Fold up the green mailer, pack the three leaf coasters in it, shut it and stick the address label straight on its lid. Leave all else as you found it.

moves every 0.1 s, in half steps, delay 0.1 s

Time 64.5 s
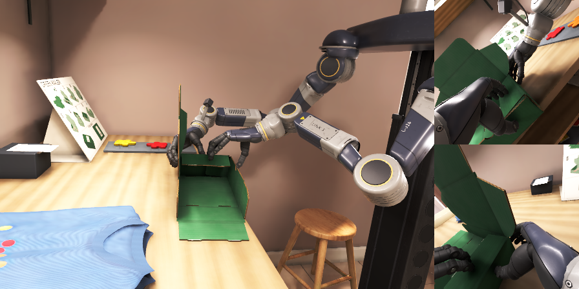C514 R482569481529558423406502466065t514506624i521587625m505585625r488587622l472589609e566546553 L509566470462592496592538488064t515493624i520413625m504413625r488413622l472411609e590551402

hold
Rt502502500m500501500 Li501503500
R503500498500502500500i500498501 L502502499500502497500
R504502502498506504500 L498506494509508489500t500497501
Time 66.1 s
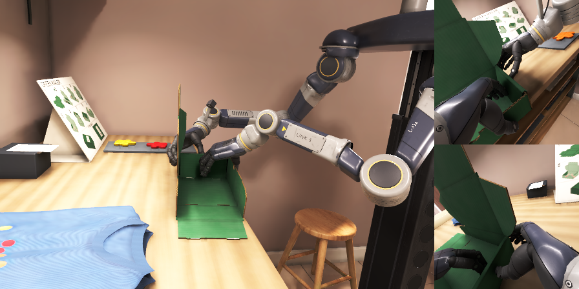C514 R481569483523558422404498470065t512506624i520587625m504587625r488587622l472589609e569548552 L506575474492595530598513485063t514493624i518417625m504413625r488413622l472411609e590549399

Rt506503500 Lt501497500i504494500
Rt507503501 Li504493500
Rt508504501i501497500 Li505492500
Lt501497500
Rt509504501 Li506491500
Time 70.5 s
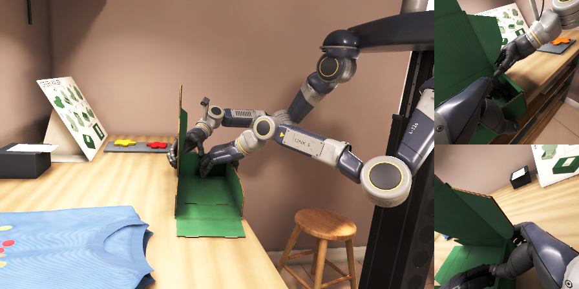C514 R481568481519547414403521490066t525505624i521586625m504587625r487587621l472589609e570547554 L506578477494593537598513485065t515494625i521414625m504413625r488413622l472411609e591550400

Rt478506499 Lt500499500
Rt476506498
Rt474507498 Lt500499500
L500500500497500500500
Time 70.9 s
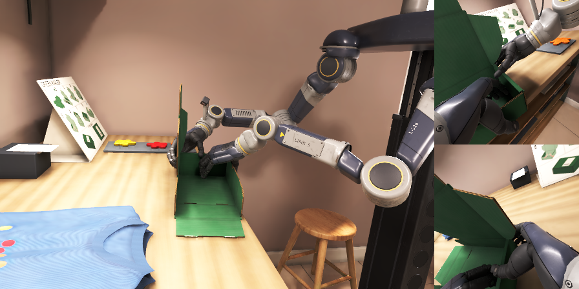C514 R481568480519547414403521490066t522506624i521586625m504587625r487587621l472589609e570547554 L506578477494593537598513485065t515493625i521414625m504413625r488413622l472411609e591550400

Rt475507497 L501500494486500495500
Rt476508497 L505500489477500489500
Rt476508497 L507502490475500486500e464472504
Rt476508497 L509508491475498486500e465472506
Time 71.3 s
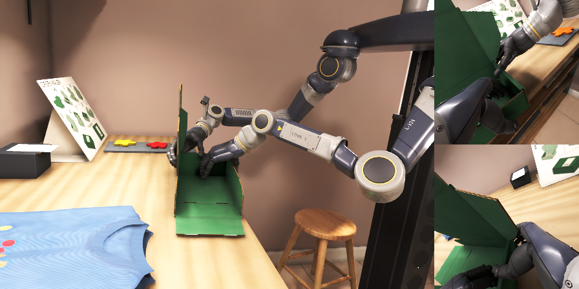C514 R481568480519547414403521490066t519506624i521586625m504587625r487587621l472589609e570547555 L507578474500597524599504484064t515493625i521414625m504413625r488413622l472411609e585547401

Rt475508497 L513514493477500485500
L515520494482500481500
Rt475508497 L512522496489500485500
Rt475508497 Lm498506502
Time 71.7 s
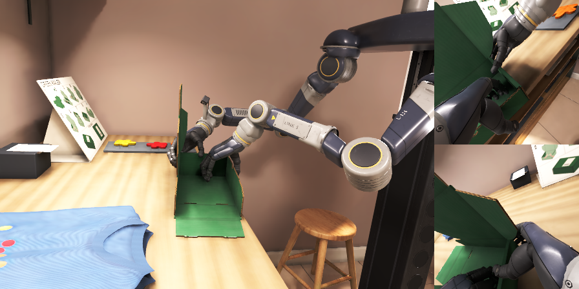C514 R481567480519547414403521491065t519507624i521586625m504587625r487588621l472589609e570547555 L509578473507599512599495484067t515493625i521414625m506408624r488413622l472411609e581543403

L509524496497498492500m498508502
Rt474508496 Lm497509502
Lm497510502
R501518504502496503500 Lm497512502
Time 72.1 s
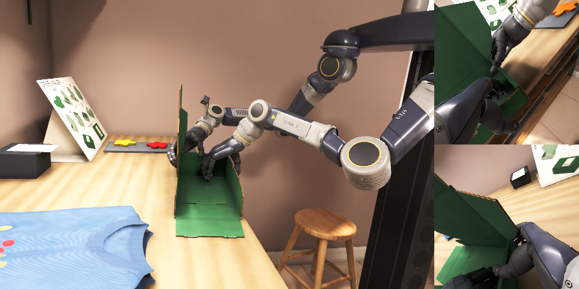C514 R481567480519547413403521491065t518507624i521586625m504587625r487588621l472589609e570547555 L509578473506599511599496484067t515493625i521414625m505408624r488413622l472411609e580542403

R495500506506492491500 Lm497513502
R489480513510488483500 L508524494m497514502
R486474535508488497500r501498500 Lm497514502
R485472558503490518500t485505497 Lm497514501
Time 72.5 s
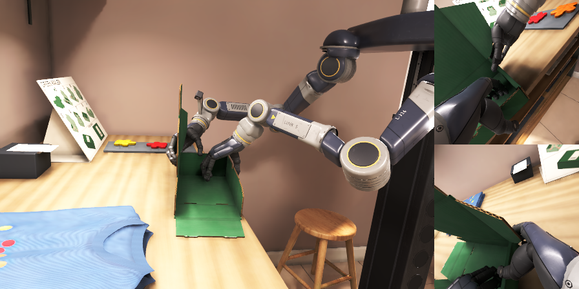C514 R480564481528548417406531486062t507509624i521586625m504587625r487588621l472589609e564542556 L508578473506599511599496484066t515493625i521414625m505410625r488413622l472411609e580542403

R488474565500488530500t487504498 Lm497513501
R492466553497488534500t509497502
R497448537500488534500t516495503e509494513
R502430523502488533500t517495502e506488518
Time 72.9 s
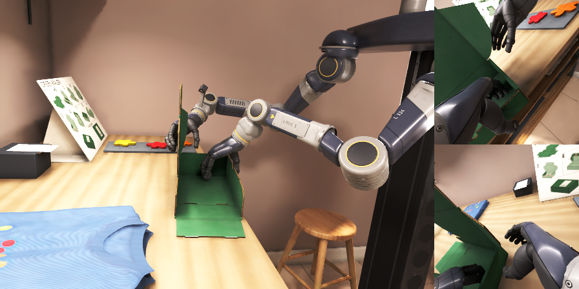C514 R477556494522555419403507478061t504510624i521586625m504587625r488587621l472589609e566541560 L508578474506599511599496484062t515493625i521414625m503417625r488413622l472411609e580542403

R518432519506488528500t511497501e511490519 Lm500507501
R539448516507486520500e518494519 Lm500504501
R555472507508482511500e522498516 Lm500501501
R564490496512478506500e519500513 Lt499501500m500500502
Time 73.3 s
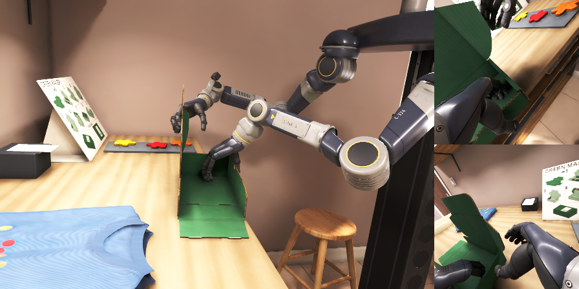C514 R485545498521562425406493467064t515507624i521586625m504587625r488587621l472589609e570539564 L509579473507599510599495484061t515493625i521414625m503420624r488413622l472411609e580542403

R555496480514472505500e500492507 Lm500499502
R536494464515468507500e475480503 Lm500498502
R516490447515466507500r500501500e450470496 Lt500500499m501496502
R505490439513468508500i501499500e440468489 Lm501495503
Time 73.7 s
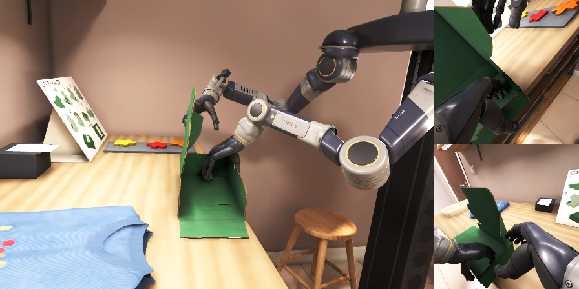C514 R493544494531570436414493450064t515507624i520586625m504587625r488587621l472589609e569537565 L509579473507599510599495485062t515494625i521414625m503420624r488413622l472411609e580542403

R501492457506480505500 Lm501494503
R502496489502492503500 Lm501493503
R501500529506492505500i502502500 Lm500491503
R507500557511486509500 Lt500500501m500490504r499501500
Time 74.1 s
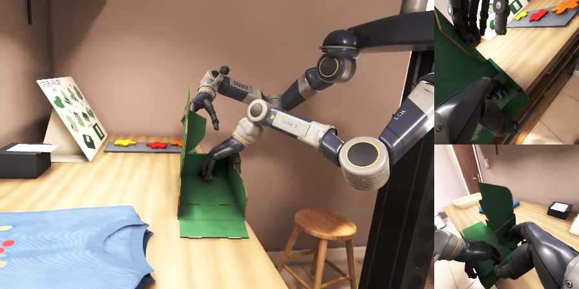C514 R493543488537575445422493438064t515507624i521585625m504587625r488587621l472589609e561533564 L509579473507599510599495485062t515493624i521414625m504419624r488412622l472411609e580542403

R526498550514484512500 Lm500490504
R548496532516484515500 Lm500489504
R558496522516484515500e533496525 Lm500488504
R557496518515484514500i499500500e532494524 Lm500487503
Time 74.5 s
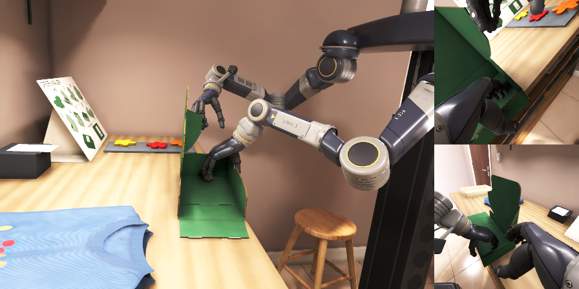C514 R501543499534584458430492429065t515507624i522587625m504587625r488587621l472589609e565531568 L509578473507599510599495485062t515493625i521414625m504418625r487413622l472411609e580542403

R534496510509490509500 Lm500486503
R510500503 Lm500485503
Lm500485503
R499500498 Lm500484503
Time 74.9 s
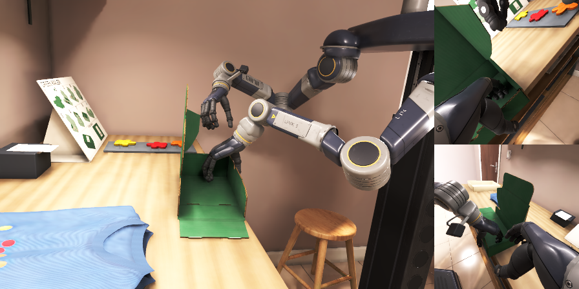C514 R507543501532588465435493424065t515507624i521587625m504587625r488587621l472589609e569531571 L509578473507599510599495485063t515493625i521414625m504417625r487413622l472411609e580542403

Rt500496500i500504500m500504500r500504500l500504499 L506520495501502494500t500497500i500505501m500496503r501504500l500502500
L508494477504502505500t500496500i500506500m500501501r501505500l500503500
L510466456508502514500m500502501r500505500l500503500
L513442433514500509500t500496500m500504499l500504500
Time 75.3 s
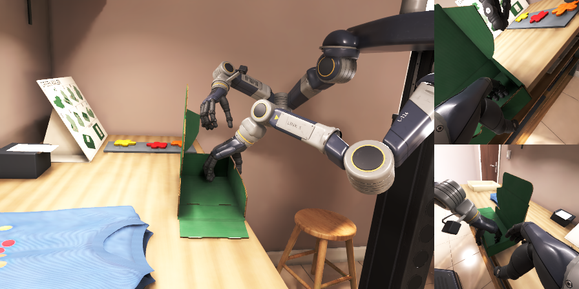C514 R506543501532588464435493424071t515504625i521590625m504590625r488591621l473591609e569531571 L510577470503599511599499484058t515490625i521419625m504416626r488417622l472414609e582544401

R506496495502498503500 L520438419516496498500t500498500i500501500
R508502480509494509500 L518444413516496495500t500491499i500505500m500503499e532504452
R507508463516488515500 L510452409518496494500t500499499i500501500m500501499
R506508454518486519500 L500464401522496496500i500499500
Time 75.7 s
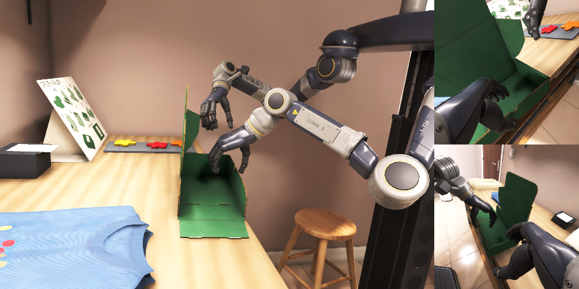C514 R507544497528592472439494421072t515503624i521591625m504591625r488591621l473591609e567530570 L513563450502597525599501487047t515484624i521423625m504421625r487419622l472417610e593547388

R505508452518486519500 L493474399524498500500t500503500i500497500m500499500
R506510454518484519500 L490480398524498500500
R507510455518484519500 L491484395524496500500
R510510456518486519500e466480487 L497492396524490500500
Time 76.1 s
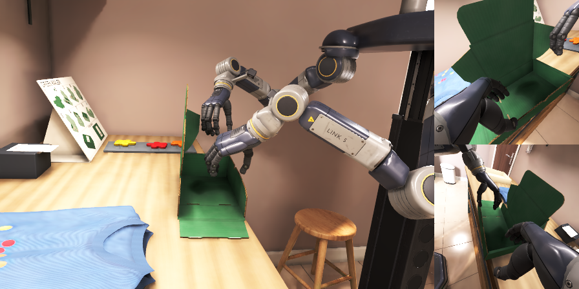C514 R507546489518597487449498414072t515503624i521591625m504591625r488591621l473591609e562528568 L511558431502591541599503489052t515487624i521420625m504420625r487419622l472417610e600549383

R510508456518486519500e463474487 L504500396523484501500
R507508455518486519500 L511510396523482501500
R507514455515484517500 L514512403520480500500e537510493
R503532453506480508500 L509508441512488499500
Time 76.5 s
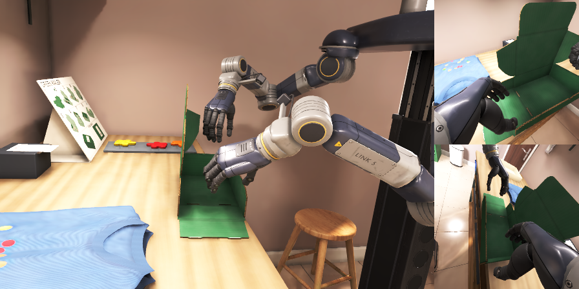C514 R508549478504600503460504408072t515503624i521591625m504591625r488591621l473591609e552522564 L511559406495582558600504504052t515487624i521420625m504420625r487419622l472417610e611552380

R499552454499474498500 L504504482
R497562458495470494500
R497564458493470493500
R497562455493472493500
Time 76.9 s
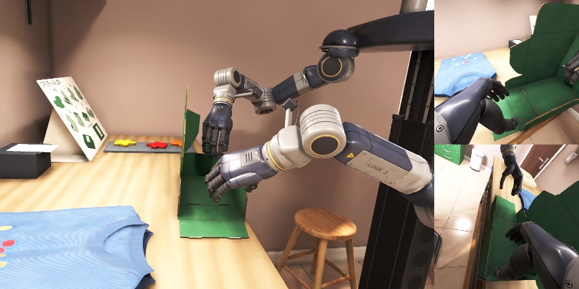C514 R507562468507600502481503402072t515503624i521591625m504591625r488591621l473591609e548527555 L511560403494581559600503505052t515487624i521420625m504420625r487419622l472417610e611552380

R497560455493472493500e480516455 L503498500
R502560459494472495500
R511556465494474495500
R533538484496480498500
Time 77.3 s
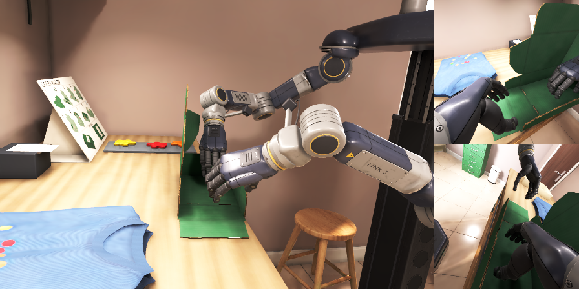C514 R507576459512599499502499400072t515503624i521591625m504591625r488591621l473591609e545532546 L512560403494581559600503505052t515487624i521420625m504420625r487419622l472417610e611552380

R551516505499486498500
R548504519500482500500
R537500520500476500500e505498511
R519500513500484500500
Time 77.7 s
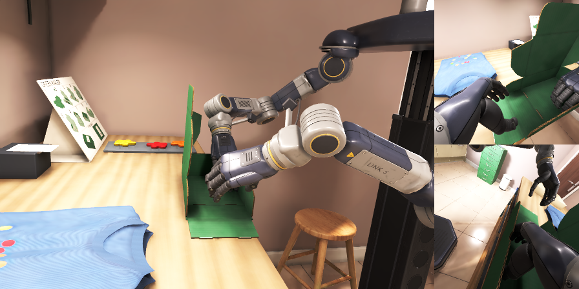C514 R516578461512599500515498401072t515503624i521591625m504591625r488591621l473591609e548534547 L512559403494581559600503505052t515487624i521420625m504420625r487419622l472417610e611552380

hold
hold
hold
hold
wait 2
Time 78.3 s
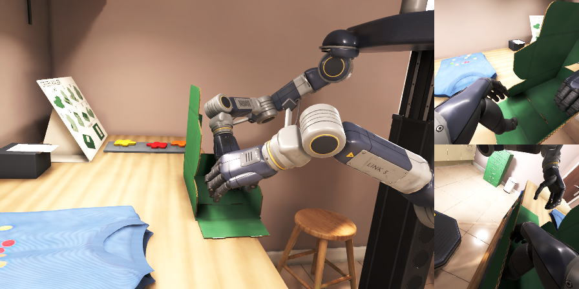C514 R517578462512599501519498402072t515503624i521591625m504591625r488591621l473591609e548534548 L512559403494581559600503505052t515487624i521420625m504420625r487419622l472417610e611552380

L501498502
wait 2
L503498500
hold
R494496505501508502500t500508500i500490500m500492500r500491500l500491501
R475494513503522508500t500512500i500487500m500488500r500488500l500488501
R464492519504532509500t500511500i500487500m500488500r500488500l500489500
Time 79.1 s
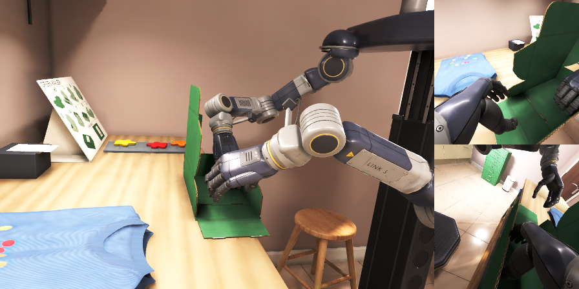C514 R516578463511599501515499401063t515507625i521585625m504586625r488586621l473585610e548534549 L512559403494581559600503505052t515487624i521420625m504420625r487419622l472417610e611552380

R462492520506536508500t500510500i500488500m500488500r500488500l500491499
R461492521507536510500t500509500i500489500m500488500r500488500l500491500
R461492521505536511500t500509500i500495500m500495500r500495500l500496500e505490516
R467500516504530509500t500503500i500496500m500495500r500495500l500496500
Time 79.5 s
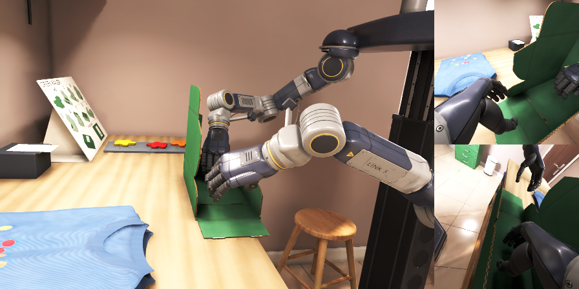C514 R505576468504600504484504401033t515522625i521569625m504570625r488570621l473572609e551532554 L512559403494581559600503505052t515487624i521420625m504420625r487419622l472417610e611552380

R477514512504522505500t500504500
R487524507502514503500t500503499m500498500
R497530502t501512497i500495499m500497499
R501526502t500503500i500499500m500499500
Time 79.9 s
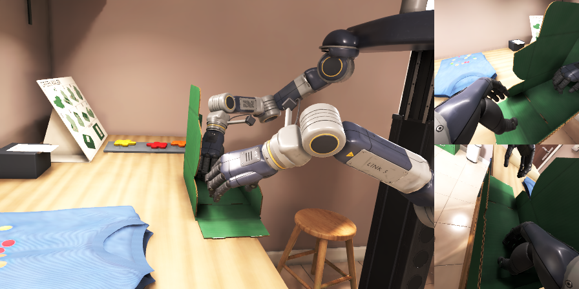C514 R501579469502600505472505404026t515526624i521566625m504567625r488568621l473570609e552533554 L512559404494581559600503505052t515487624i521420625m504420625r487419622l472417610e611552380

Rt500507499i500498500m500499500
Rt499496501i500503501m500503501
Ri500504502
R503522508t500495501i500505502m500504502
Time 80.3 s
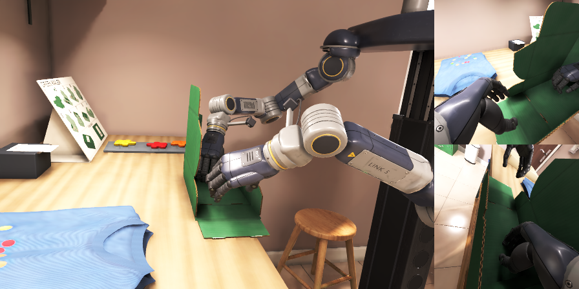C514 R501580469501600503472503404018t515531623i521564624m504565624r488568621l473570609e553534554 L512559403494581559600503505052t515487624i521420625m504420625r487419622l472417610e611552380

Rt500495501m500505502 L478504501502500499500
Rt500496501i500506502 L440516496505502496500
Rt500496501i500506503 L424530504504504495500
Ri500506503m500504502 L435542523502502496500
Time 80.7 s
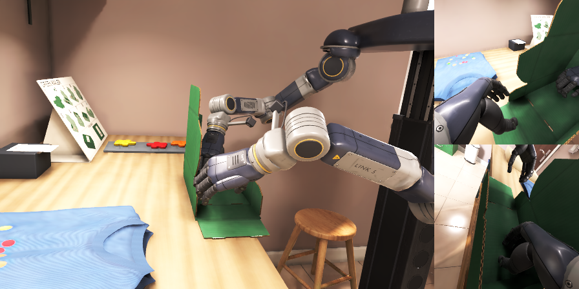C514 R501579469501600503472503404024t515527624i521565624m504566624r488568621l473570609e553534554 L502563404497579561600501503052t515487624i521420625m504420625r487419622l472417610e603547378

Ri500507503m500505503 L473544537499500498500
Rt500499500i500509502m500504502 L518536546493500500500
Rt500501500m500504502 L545522549484500502500
Rt500502500i500510502 L551508547475502506500
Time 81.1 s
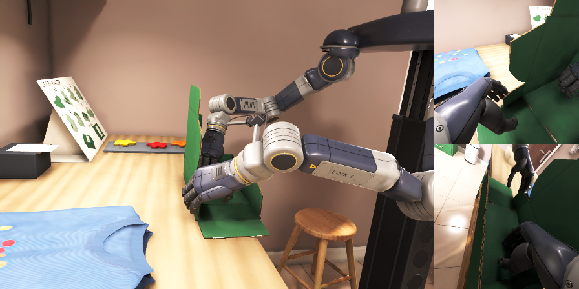C514 R501579469501600503472503404027t515524625i521564625m504567625r488568621l473570609e553534554 L501570411498582558600500503052t515487624i521419625m504420625r487419622l472417610e602549381

L544500547471506508500
Ri500510502 L531500547471508511500e525516514
Ri500511502 L518502549472508516500i500502500e517512513
L508502551473508517500i500503500
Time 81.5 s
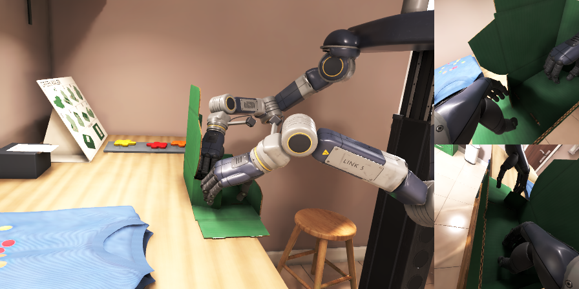C514 R501579469501600503472503404025t515526625i521565625m504568625r488568621l473570609e553534554 L510571422491593537599511497053t515487624i521418625m504420625r487419622l472417610e611556386

L495502555474510519500
Ri499512502 L482504557477510519500
L467506553478502521500
Ri499513502 L452506547481494521500
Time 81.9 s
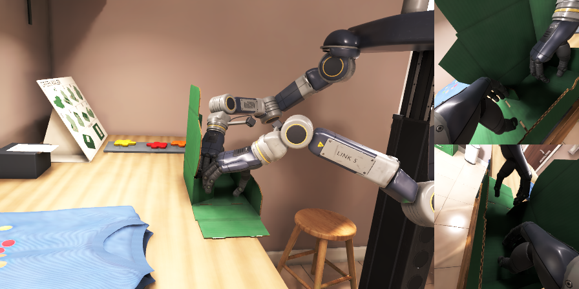C514 R501579469501600503472503404025t515526625i521565625m504568625r488568621l473570609e553535554 L506572433478596520596524490051t515487624i521421625m504420625r487419622l472417610e609557390

L470502524488498511500
L514496485498512494500i500499500
Ri500513501 L538494450503524483500
Ri500513501m500502501 L536494434501530484500i500499500m500498500
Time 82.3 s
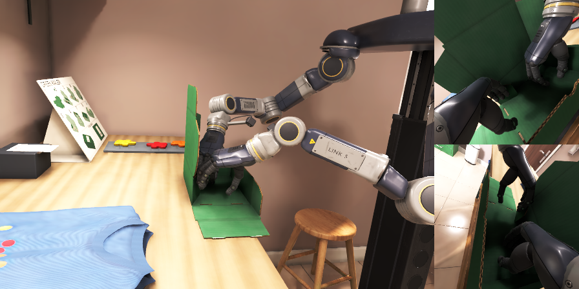C514 R501579469501600503472503404026t515526625i521566625m504569625r488568621l473570609e553535554 L506572431480597517596523481052t515487624i521421625m504420625r487419622l472417610e608556388

Ri500513502 L533480444497532490500
Ri500513502 L539454469494534499500m500500501e507480458
Rt500500499m500501502 L553442491493534507500m500501500e518490470
L567450501494530512500e536506489
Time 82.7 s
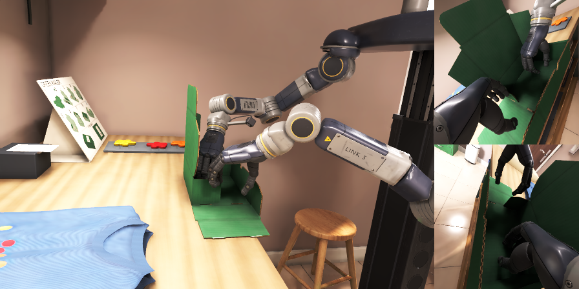C514 R501579469501600503472503404027t515526625i521567625m504569625r488568621l473570609e553534554 L514565424486597517590520460052t515487624i521420625m504419625r487419622l472417610e610553381

L576478502495526514500
L576514502496524515500
Rm500500502 L552542507499520513500
Ri500514503 L510558510500514507500
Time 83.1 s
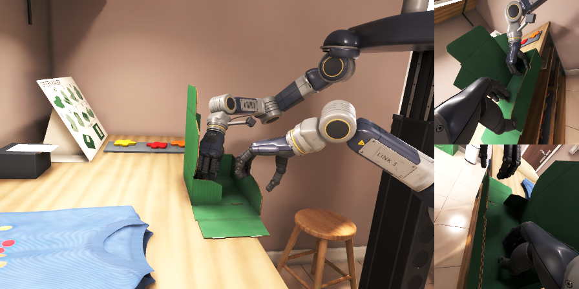C514 R501579469500600503472503404027t515526624i521567625m504568625r488568621l473570609e553535554 L530565424477596518576529442052t515487624i521420625m504420625r487419622l472417610e627560388

L477556509499516498500
L462538503496524495500
L457518499495530494500
Rm499499501 L454508501495532494500
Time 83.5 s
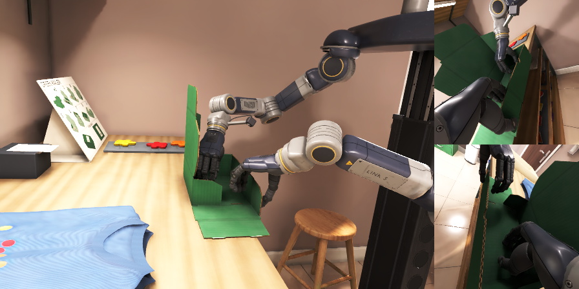C514 R501579469500600503472503404026t515526624i521567626m504568626r488568621l473570609e553535554 L525573426481596519568527431052t515487624i521420625m504420625r487419622l472417610e623558385

L451502511495534496500
L449500522495534496500
L450498536497528500500t498499500
Ri501513501 L453498551502518503500l500498499e438470510
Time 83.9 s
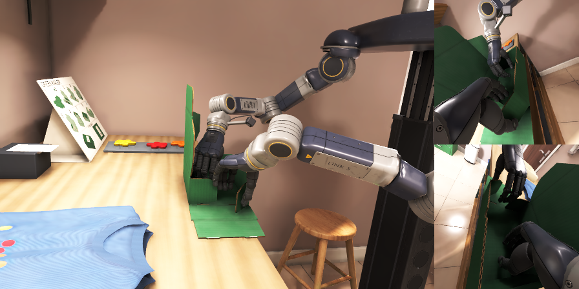C514 R501579469500600503472503404027t515526624i520569626m503567626r488568621l473570609e553535554 L515573429489598519548521415054t515489624i521420625m504420625r488418622l473419610e604547376

L467500563509508506500t499496500e461488518
Rm500501500 L486498569515502507500
Ri502512502 L509496570517500507500l500498500
Ri502511502m501501501 L528496566516500508500t501497500l500499500
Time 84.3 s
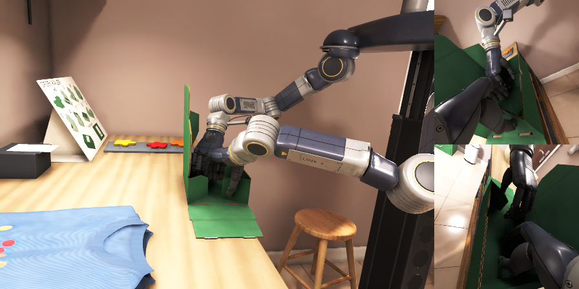C514 R501579469500600502472502404027t515526624i520569625m504567626r488568621l473570609e553535554 L510572446486595529541532415052t513487624i521420625m504420625r487419622l472416609e595545381

L520498535509498506500l500501500
Rm500501500 L490502483501494502500
Ri501509501m500501500 L474502447498490497500t502498501
L482500431498488497500t502499501
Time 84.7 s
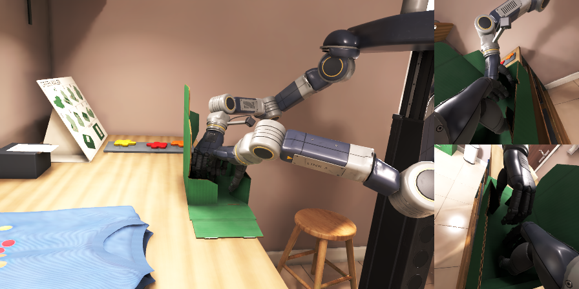C514 R501579469500600502472502404027t515526624i521570626m504568626r488568621l473570609e553535554 L509572445484594531544535417050t514485624i521420625m504420625r487419622l472417609e598547382

Ri501508501 L503486433501486502500t501500500
Ri501508502 L527462441506488505500t500502499e548514480
Ri501508502 L542456442510486507500e565522487
Ri501507502 L552470435513482508500t500502500
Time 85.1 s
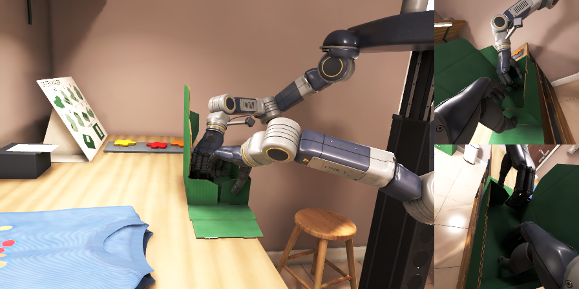C514 R501579469500600502472502404027t515526624i521569625m504567625r488568621l473570609e553535554 L513566431477592532552540424051t515486624i521420625m504420625r487419622l472417609e608551379

L560488429514480509500
Ri501506502 L562498425511478509500
L547502442507482507500
Ri501506502 L520502473504492502500
